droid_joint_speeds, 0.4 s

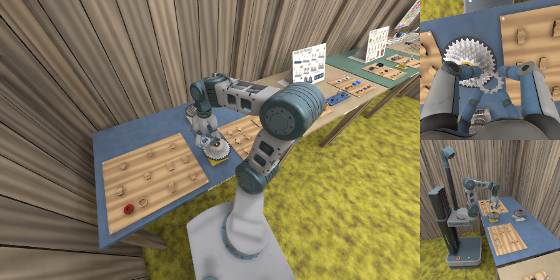R joints 32 -58 -9 121 0 68 -23, 446 29 146, 0 0 -100, 66 75 0, 51, tips 0 -35 157, 35 0 157, 0 35 157, -35 0 157. Torso joints 551. Base. Camera 14 140 673, 62 -19 -76, -30 -95 0

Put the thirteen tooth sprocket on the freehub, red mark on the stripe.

[0.29, 0.02, -0.03, 0.18, -0.01, -0.14, -0.61, 0.77, 0.000, 0.000, 0.000, 0.000, 0.000, 0.000, 0.000, 0.000, 0.000, 0.000, 0.000, 0.000, 0.000, 0.000, 0.000, 0.000]
